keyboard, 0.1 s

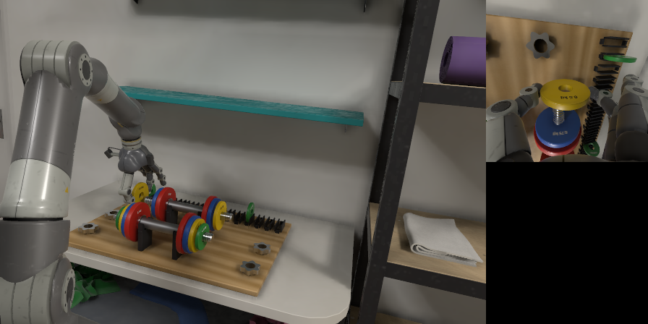R -304 420 1133, 9 96 25, 30 -27 92, 81, tips 0 -56 176, 30 108 171, 0 48 178, -30 95 176. Base. Camera 522, 2 24 97, 100 -9 0

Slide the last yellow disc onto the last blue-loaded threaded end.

> d5 f1 s5 x15
